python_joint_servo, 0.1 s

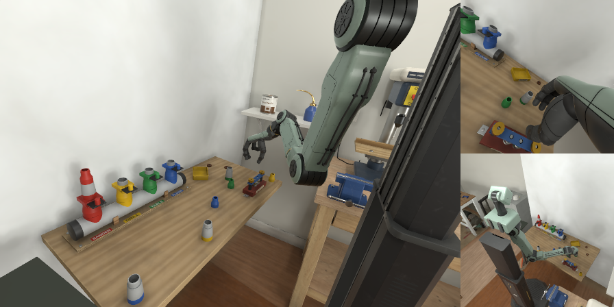R joints 64 9 101 28 -85 -46, 396 -404 172, 1 1 -100, 97 -25 1, 46, tips 19 23 148, 30 89 150, 8 89 150, -13 49 80. Torso joints 799. Base. Camera 120 588 610, 35 -85 -38, -90 -41 10
arm.servo_j([1.120, 0.165, 1.758, 0.488, -1.483, -0.797])
arm.gripper.move(0.046)
arm.move_thumb(0.019, 0.023, 0.148)
arm.move_index(0.030, 0.089, 0.150)
arm.move_middle(0.008, 0.089, 0.150)
arm.move_ring(-0.013, 0.049, 0.080)
torso.move(0.799)
base.move(0.000, 0.000, 0.000)

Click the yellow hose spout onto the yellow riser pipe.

arm.servo_j([1.206, 0.221, 1.629, 0.513, -1.449, -0.905])
arm.gripper.move(0.047)
arm.move_thumb(0.020, 0.023, 0.148)
arm.move_middle(0.008, 0.090, 0.150)
